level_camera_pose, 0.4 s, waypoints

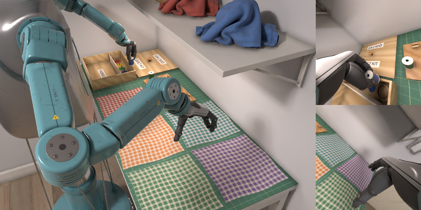R 88 557 607, 0 100 0, 91 0 41, 96, tips 15 -12 123, 21 106 124, 4 106 125. L -174 669 1355, 0 100 0, -36 0 -93, 23, tips 15 -25 124, 21 -61 126, 4 -65 125. Base. Camera 1587, -2 59 80, 100 4 0
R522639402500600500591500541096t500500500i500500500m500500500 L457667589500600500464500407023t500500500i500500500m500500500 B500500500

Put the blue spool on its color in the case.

L445668599499600499479499402008t501488497i499509497m500502499
